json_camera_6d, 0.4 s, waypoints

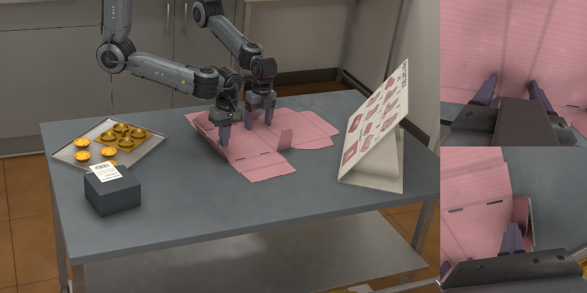R 11 -16 1912, -7 86 51, -88 19 -44, 0. L 130 -78 2089, -6 86 51, -88 19 -44, 70. Base. Camera 1006, 6 -86 -51
{"right": {"position": [0.011, -0.016, 1.912], "rotation": [0.472, 0.475, -0.742, -0.879, 0.192, -0.437], "gripper": 0.000}, "left": {"position": [0.130, -0.078, 2.089], "rotation": [0.473, 0.478, -0.740, -0.879, 0.194, -0.436], "gripper": 0.070}, "base": [0.000, 0.000, 0.000]}

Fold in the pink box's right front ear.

{"right": {"position": [0.031, -0.042, 1.903], "rotation": [0.473, 0.477, -0.741, -0.878, 0.191, -0.438], "gripper": 0.000}, "left": {"position": [0.128, -0.071, 2.094], "rotation": [0.472, 0.478, -0.740, -0.879, 0.194, -0.435], "gripper": 0.070}, "base": [0.000, 0.000, 0.000]}
